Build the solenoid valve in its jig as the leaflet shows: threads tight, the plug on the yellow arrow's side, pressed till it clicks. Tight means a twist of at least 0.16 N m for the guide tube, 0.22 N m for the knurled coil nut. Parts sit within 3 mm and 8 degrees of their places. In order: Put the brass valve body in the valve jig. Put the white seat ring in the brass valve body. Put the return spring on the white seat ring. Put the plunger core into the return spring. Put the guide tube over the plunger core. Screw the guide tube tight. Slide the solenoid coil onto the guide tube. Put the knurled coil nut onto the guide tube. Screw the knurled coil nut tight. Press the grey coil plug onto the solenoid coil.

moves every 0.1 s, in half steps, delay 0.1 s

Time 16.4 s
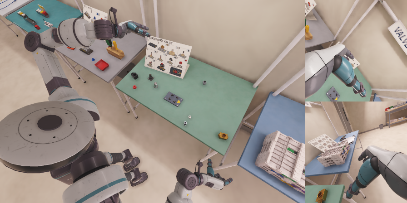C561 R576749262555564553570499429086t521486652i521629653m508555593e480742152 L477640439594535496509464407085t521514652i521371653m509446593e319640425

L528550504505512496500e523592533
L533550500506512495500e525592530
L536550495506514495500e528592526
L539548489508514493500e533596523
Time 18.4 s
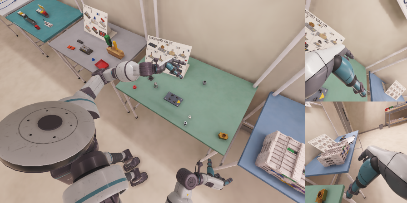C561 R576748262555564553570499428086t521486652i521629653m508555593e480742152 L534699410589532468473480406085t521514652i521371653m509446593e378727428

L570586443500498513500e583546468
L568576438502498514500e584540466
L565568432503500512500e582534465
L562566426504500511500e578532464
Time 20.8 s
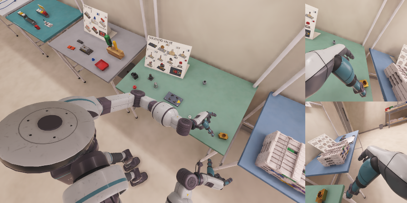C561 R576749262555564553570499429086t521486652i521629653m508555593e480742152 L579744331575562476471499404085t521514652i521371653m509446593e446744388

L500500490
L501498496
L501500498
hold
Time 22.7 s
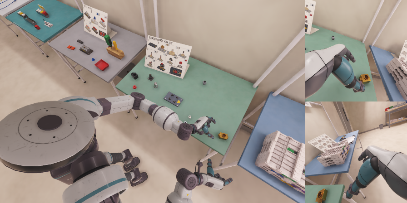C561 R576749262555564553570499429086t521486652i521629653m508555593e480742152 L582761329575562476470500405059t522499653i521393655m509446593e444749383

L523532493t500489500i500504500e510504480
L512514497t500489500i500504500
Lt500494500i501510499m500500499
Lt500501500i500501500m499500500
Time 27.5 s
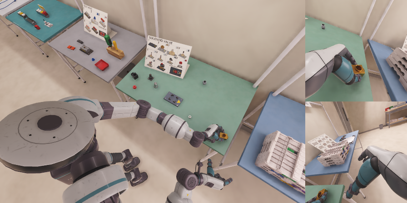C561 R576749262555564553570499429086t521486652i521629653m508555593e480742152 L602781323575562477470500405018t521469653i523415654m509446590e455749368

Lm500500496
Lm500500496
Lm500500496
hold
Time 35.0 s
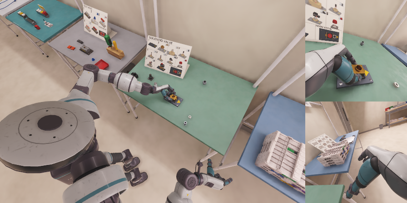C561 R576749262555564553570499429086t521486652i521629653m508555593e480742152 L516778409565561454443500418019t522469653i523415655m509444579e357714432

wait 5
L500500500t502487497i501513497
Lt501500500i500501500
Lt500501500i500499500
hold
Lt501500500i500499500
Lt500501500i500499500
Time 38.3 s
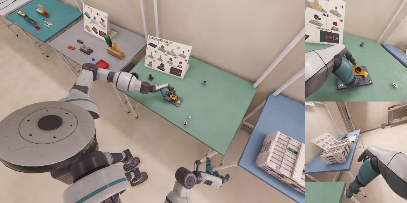C561 R572750268551564557575499434075t522490653i521617655m508555593e480743153 L514772409564561454442500419032t521479653i521406655m509446592e355710434

R448520587500470500500t500512501i500490500e507514518 L527452442502510504500t500494500i501506500
R444522596500466500500i500490500e507516523 L549472417503510502500
R443524600502464501500t500504498i500489500e509520525 L563492402503510502500t501493499i501506499
R443522600502462501500t500506499i500489500e511520529 L563500405502508504500t500499500i500501500
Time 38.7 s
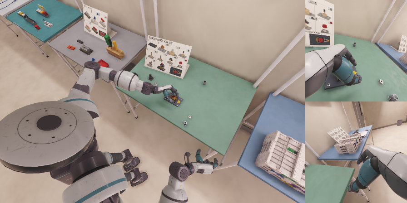C561 R560755288537564567588499452056t522502654i521603654m508555593e481747159 L523765393559563450436500423023t521472653i522412655m509446592e366712435

R443522600502462501500t500508499i501489500e515518529 L559508414500508503500
R443522600503460500500t500510500i501489500e517514531 L552514426502508501500
R445526601502456501500t500511500i500495500e526506528 L539520449
R449526599500454500500t500512500i500496500e534502528 L525516471
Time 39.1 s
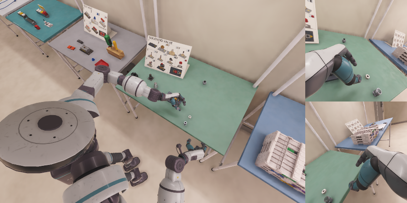C561 R547760310517565574598499479040t522513653i522591654m508555593e485751166 L534768378556565448432500426023t521472653i522411655m509446592e380721432

R455528594503464500500t500512500e527512541 L511510489500502500500
R462530585502474501500t500505500i499500500
R474526563502484501500t500506500i501490499m500500498
R487520540502490501500t500499500i500499500m501500500
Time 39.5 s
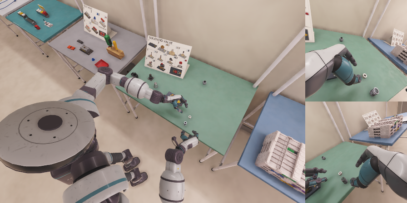C561 R539766328502565576600499499029t522523653i522590654m508555593e490756176 L535769376555565448432500427023t521472653i522411655m509446592e382722431

R495512519502494501500t500502500
Rt500504500i500499500m500500501
R501502498t501515498i502486498m500500497
Rt500502500i500501500m499500500
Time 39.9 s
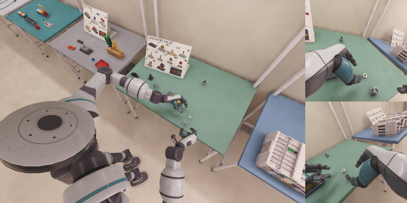C561 R539767331499564577600499502021t522528653i523584654m509554592e490757177 L535769376555565448432500427023t521472653i522411655m509446592e382722431

Rm500500501 L501502498
Rt499494501 L509508492
L519518482500498500500
L533530470
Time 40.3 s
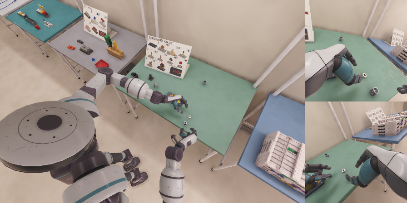C561 R538767331499564577600499502024t521527653i522589654m509554593e490756177 L537771375555565448432499427023t521472653i522411655m509446592e384724430

L542538462e546542473
L540538465e542536475
L531532473e533530477
L520526480e523524480
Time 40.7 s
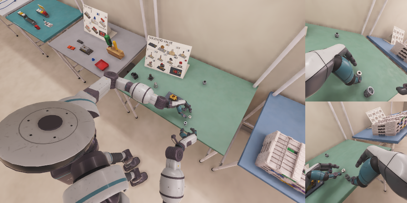C561 R539767331499564577600499502025t521527653i522589654m509554593e490757177 L545779367556565448432499427023t521472653i522411655m509446592e393732424

L514520485503498500500e517520485
L509510489
hold
L502500501
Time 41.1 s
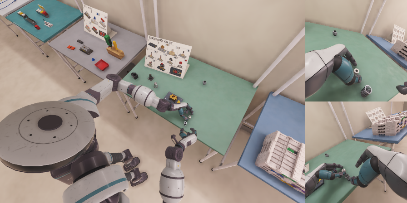C561 R539767331499564577600499502025t521527653i522589654m509554593e490757177 L547782365556565449433500426023t521472653i522411655m509446592e395735422

hold
hold
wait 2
L500504500
L499506502
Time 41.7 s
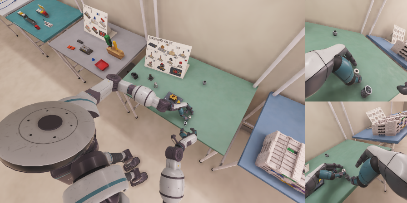C561 R539767331499564577600499502025t521527653i522589654m509554593e490757177 L547782365556565449433500426023t521472653i522411655m509446592e395735422

L499508502
L499506502
L500500500
hold
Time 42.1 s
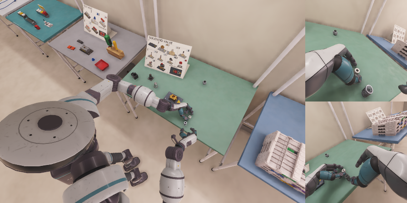C561 R538767331499564577600499502025t521527653i522589654m509554593e490757177 L547783366556565449433500426023t522472653i522411655m509446592e395735422

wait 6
Lt500498500i500502500
Lt500495500i501505500
hold
Lt499495500i500505500
Lt499495500i500505500
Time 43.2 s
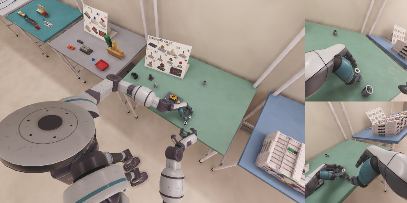C561 R538767331499564577600499502025t521527653i522589654m509554593e490757177 L547783366556565449433500426017t522468653i523416655m509446592e395735422

Li500505500
Lt500495500i501505500
Lt500495500i501505500
Lt500495500i501505500
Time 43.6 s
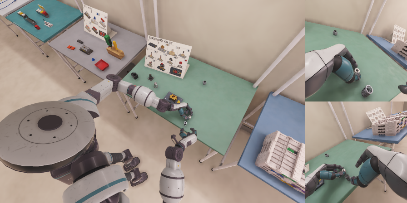C561 R538767331499564577600499502025t521527653i522589654m509554593e490757177 L547783366556565449433500426009t522463654i524421655m509446592e395735422

Lt499498500i500505500
Lt500497499i500503499
Lt500493498i501506498m500500497
Lt501489497i502509497m500501496
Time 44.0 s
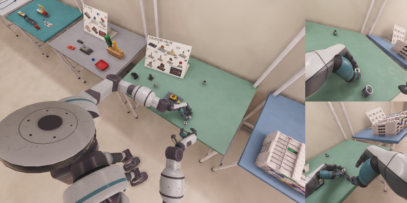C561 R538767331499564577600499502025t521527653i522589654m509554593e490757177 L547783366556565449433500426006t522462654i524424655m509446592e395735422

Lt500493498i501505498
Lt500495499i500504499m500500496
Lm500500496
Lt500496499m500500496
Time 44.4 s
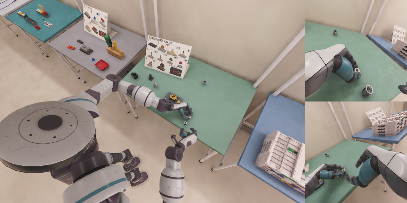C561 R538767331499564577600499502025t521527653i522589654m509554593e490757177 L547783366556565449433500426005t522461653i524423655m509446587e395735422

L498498499m500500496
L497484500
L495468506500496500500
L483450522500486500500m500499499
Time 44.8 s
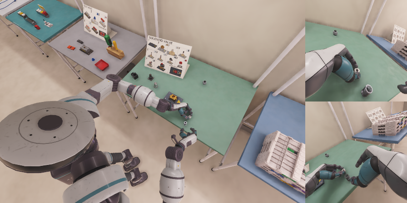C561 R539767331499564577600499502025t521527653i522589654m509554593e490757177 L547780366556565449433500426005t521461653i524423655m509446583e394734423

L467442540500478500500e466484514
L450442562500468500500t501495498i501506498m500499499e452484516
L439450576500460500500t501494498i501507498m500499498e445488513
L431464583500460500500t501492498i501508498e440486512
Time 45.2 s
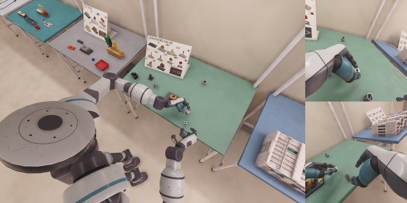C561 R539767331499564577600499502025t521527653i522589654m509554593e490757177 L539769376565565461448500414006t521461653i524424655m509445582e385731426

L433468587501462498500t501491498i501508498m500499498e439480514
L432476589502462501500t501490497i501509497m500500498e443480512
L432482589502460501500t501489497i502511496e451484508
L438498581502460501500e460492502
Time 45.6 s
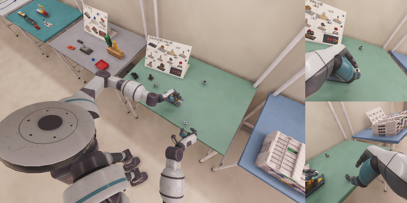C561 R538767331499564577600499502025t521527653i522589654m509554593e490757177 L524762396573565481474500403005t522460653i524424655m509444579e372727428

L447518565502464501500i502511497e471502495
L468530541502474501500
L487534517502486501500
L499524504500494500500
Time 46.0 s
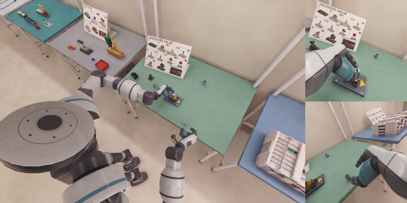C561 R538767331499564577600499502025t521527653i522589654m509554593e490756177 L515766408576565497496501400005t522460653i524424655m509445579e368728427

hold
L500500500
hold
hold
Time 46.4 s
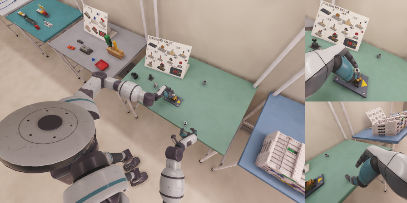C561 R539767331499564577600499502025t521527653i522589654m509554593e490756177 L515768408576565498497500400005t522460653i524424655m509445579e368729426

hold
hold
L501504498502500501500
L500508497
L498508499
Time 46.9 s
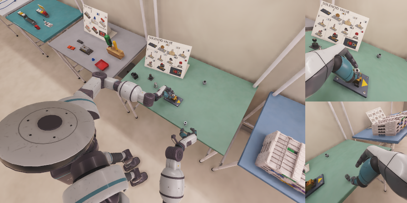C561 R538767331499564577600499502025t521527653i522589654m509554593e490756177 L515769408575566499497501400005t522460653i524424655m509445579e368730426

L500508500
L500506500499500502500
L500506500
L500506500
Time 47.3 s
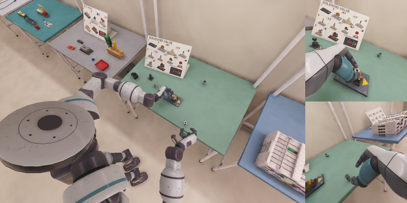C561 R538767331499564577600499502025t521527653i522589654m509554593e490756177 L515770408575566498497501400005t522460653i524424655m509445579e368730426

L500508500
L500506500
L500506500
Lt502490498
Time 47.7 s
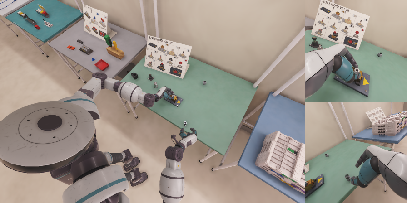C561 R538767331499564577600499502025t521527653i522589654m509554593e490756177 L515771408575566498497501400005t522460653i524424655m509445579e368731425

L498504499
L500502500t501490498
hold
hold
Lt501490497i501509497
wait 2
Lt500494498i500506498
Lt500499500i500501500
Lt500501500i500499500
hold
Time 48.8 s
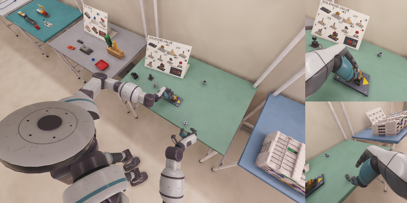C561 R538767331499564577600499502025t521527653i522589654m509554593e490756177 L515771408575566498497501400003t521459653i525427654m509445579e368731425

L500502500t500501500i500498500
Lt500501500
Lt500504500i499495500
Lt500508500i498491500m500501506
Lt500508500i498489501m500500507
L500500500t500504500i499494501m500499509
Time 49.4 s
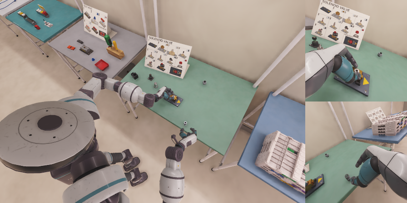C561 R538767331499564577600499502025t521527653i522589654m509554593e490757177 L515771408575566498497501400014t521466653i523418654m509445583e368731425

Li500499501m500500503
Lt500499500m500500503
Lm500500503
hold
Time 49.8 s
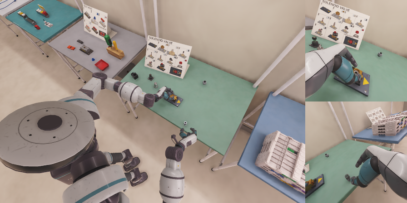C561 R538767331499564577600499502025t521527653i522589654m509554593e490756177 L515771408575566498497501400016t521467653i523417655m509445588e368731425

Lm500500503
R499504504 L497494500t500503500i499498499
R501514516 L492480501i499497499m500500502
R502528530 L477466507t500503500i499497500m500501502
